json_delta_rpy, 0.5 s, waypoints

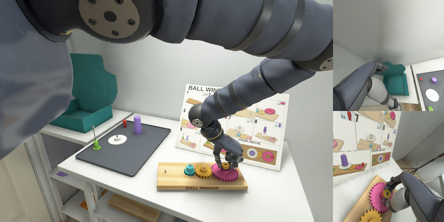R 320 -493 65, 1 0 -100, 2 -100 0, 20, tips 16 29 124, 24 64 125, 7 64 125, -10 40 58, -21 40 52. L 609 32 550, 0 0 -100, -100 0 0, 96, tips 15 12 123, 21 -106 124, 4 -106 125, -13 -107 122, -28 -104 102. Camera -181 -282 476, 92 -1 -39, -1 -100 0

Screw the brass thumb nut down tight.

{"right": {"position": {"x": 0.2, "y": 0.5, "z": -0.4}, "rotation": {"roll": -0.3, "pitch": 0.1, "yaw": -6.4}, "grip": 0.29, "thumb": {"thumb_x": -0.7, "thumb_y": -4.7, "thumb_z": 0.1}, "index": {"index_x": 0.3, "index_y": 4.3, "index_z": -0.3}, "middle": {"middle_x": -0.1, "middle_y": 4.6, "middle_z": 0.2}, "ring": {"ring_x": 0.2, "ring_y": -0.3, "ring_z": 1.4}, "little": {"little_x": 0.5, "little_y": -0.5, "little_z": 0.5}}, "left": {"position": {"x": -0.1, "y": 0.2, "z": -0.1}}}
